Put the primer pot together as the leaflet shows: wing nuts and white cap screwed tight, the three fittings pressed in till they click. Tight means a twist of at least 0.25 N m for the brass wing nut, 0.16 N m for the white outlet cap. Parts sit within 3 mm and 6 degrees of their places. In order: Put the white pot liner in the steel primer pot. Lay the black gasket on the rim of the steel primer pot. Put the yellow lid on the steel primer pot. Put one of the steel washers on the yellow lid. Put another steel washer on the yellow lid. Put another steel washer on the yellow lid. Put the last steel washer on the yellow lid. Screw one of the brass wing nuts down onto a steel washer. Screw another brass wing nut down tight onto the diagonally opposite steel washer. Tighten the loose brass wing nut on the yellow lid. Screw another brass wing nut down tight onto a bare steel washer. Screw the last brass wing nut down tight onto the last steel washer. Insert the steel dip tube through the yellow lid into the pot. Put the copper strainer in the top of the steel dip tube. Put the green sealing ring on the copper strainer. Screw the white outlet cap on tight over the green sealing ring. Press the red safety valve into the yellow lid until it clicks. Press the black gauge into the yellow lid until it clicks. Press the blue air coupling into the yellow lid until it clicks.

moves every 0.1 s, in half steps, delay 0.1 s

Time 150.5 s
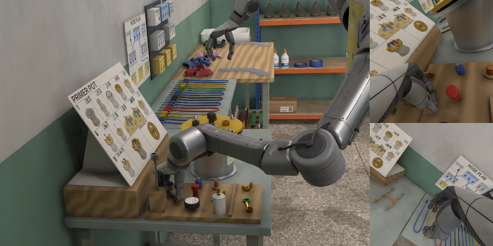C520 R531599711500600500401500515044t514520634i526581635m507581636r489544571e630530750 L482670556500600500559500419000t518462622i519438623m507453576r489456568e568612487

hold
L504500496m500500497r500499497
L504488496
L504474498m500500497r500499498
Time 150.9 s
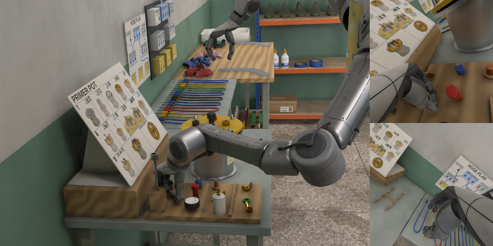C520 R531599711500600500401500515044t514520634i526581635m507581636r489544571e630530750 L482670556500600500559500419000t518461622i519438624m507453573r489456565e569612487

L508464502t500496499i500504499m500499498r500499499
L516462509i500503499m500499500r500499500
L523458513m500500502r500500501
L531452518500502500500r500501502
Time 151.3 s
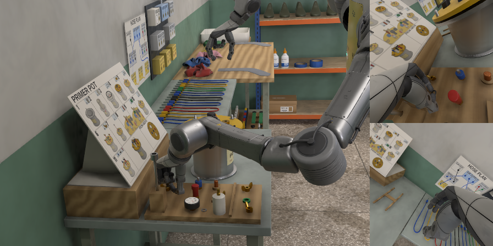C520 R531599711500600500401500515044t514520634i526581635m507581636r489544571e630530750 L484663557500600499559500419000t518461622i519438624m507452570r489455563e569610485

L545442526m500500502
L558434535502504498500i501504498e506496492
L564430537500504498500t500496499i501505498
L566430540500506500500i501506497m500500499r500499499
